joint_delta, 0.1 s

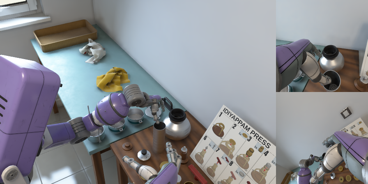R joints 82 48 -20 130 -96 62 -82, 423 -43 1314, -8 97 -23, 100 7 -5, 96, tips 15 -12 123, 21 106 124, 4 106 125, -13 107 122. L joints 63 34 -10 93 16 -91 62, 622 361 1021, 29 -21 -93, -63 -78 -2, 45, tips 15 -6 125, 15 -88 126, 6 -44 74, -10 -40 66. Torso joints 455. Camera 278 -441 1855, 22 75 -63, 96 -30 -1

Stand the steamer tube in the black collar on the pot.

R500501501500501500500500 L516506505461508523479501t500500500i500500500m500500500r500500500
